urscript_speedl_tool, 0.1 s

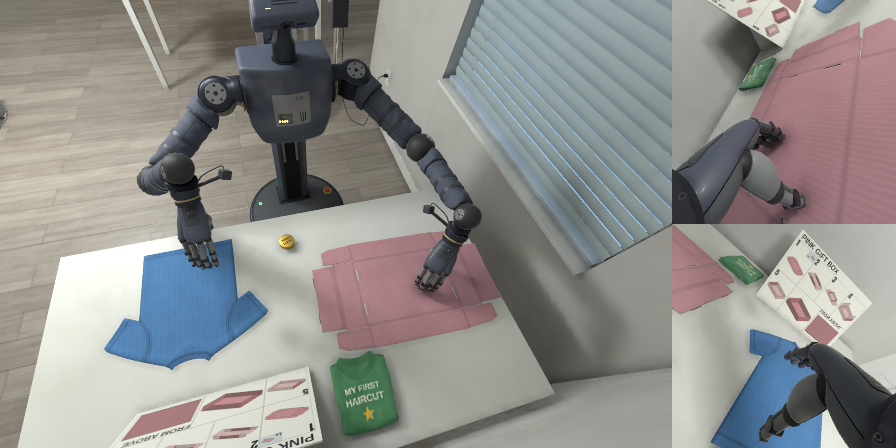R -302 751 394, 0 100 0, 27 0 -96, 96, tips 15 -12 123, 21 106 124, 4 106 125, -13 107 122, -28 104 102. L 327 880 384, 0 100 -2, 56 1 83, 86, tips 13 3 125, 21 -97 125, 3 -101 125, -12 -98 122, -28 -98 106. Base. Camera 1677, 4 85 53, 100 -5 0

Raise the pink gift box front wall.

speedl(in_tool([0.000, 0.000, 0.000, 0.00, 0.00, 0.00]), a=5) # right
rq_move(0) # right
set_thumb([0.000, 0.000, 0.000]) # right
set_index([0.000, 0.000, 0.000]) # right
set_middle([0.000, 0.000, 0.000]) # right
set_ring([0.000, 0.000, 0.000]) # right
set_little([0.000, 0.000, 0.000]) # right
speedl(in_tool([0.064, 0.066, 0.000, 0.00, 0.00, 0.00]), a=5) # left
rq_move(65) # left
set_thumb([-0.001, -0.066, 0.004]) # left
set_index([0.000, 0.037, 0.005]) # left
set_middle([0.002, 0.020, -0.003]) # left
set_ring([0.000, 0.000, 0.000]) # left
set_little([0.000, 0.000, 0.000]) # left
set_base([0.000, 0.000, 0.00])
